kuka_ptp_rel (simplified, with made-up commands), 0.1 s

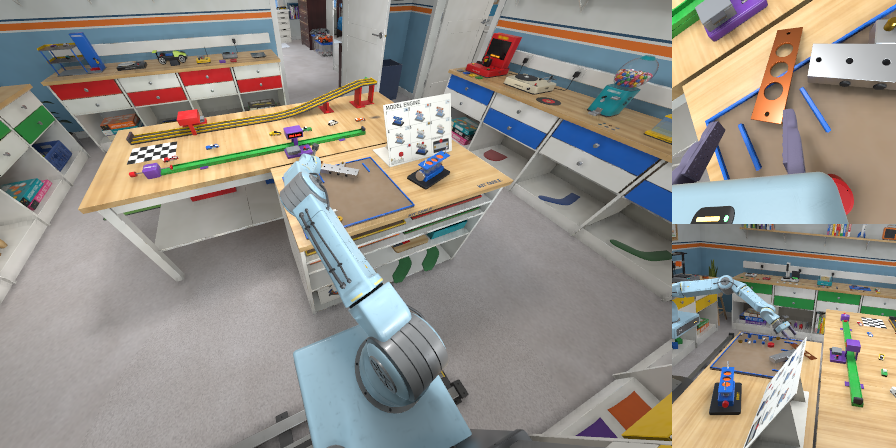R joints -15 73 -41 56 -119 -15 -9, 886 -56 81, 75 -24 -62, -33 -94 -3, 72. Torso joints 473. Base. Camera 13 157 699, 62 -24 -75, -35 -93 0

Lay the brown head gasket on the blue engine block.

PTP_REL {A1 -1.31, A2 3.08, A3 -3.77, A4 -3.60, A5 0.14, A6 -0.22, A7 3.78}
